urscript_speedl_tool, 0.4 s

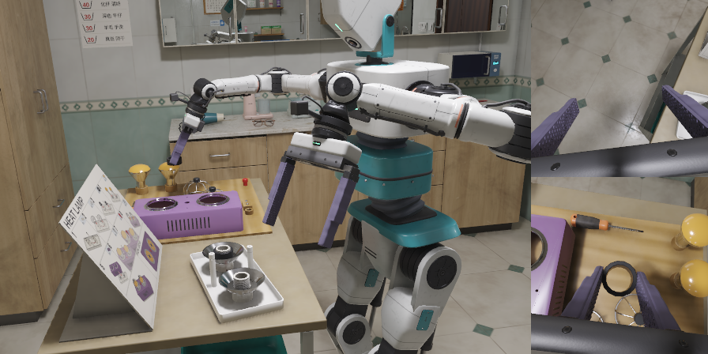R -329 446 1658, -46 88 -6, -14 0 99, 50. L 41 355 816, -37 87 -34, -67 0 74, 128. Base. Camera 625, -1 30 95, 100 4 0

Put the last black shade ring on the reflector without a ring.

speedl(in_tool([0.001, -0.003, 0.001, 0.00, 0.00, 0.00]), a=5) # right
rq_move(176) # right
speedl(in_tool([-0.001, 0.000, 0.002, 0.01, 0.02, -0.02]), a=5) # left
rq_move(0) # left
set_base([0.000, 0.000, 0.500])
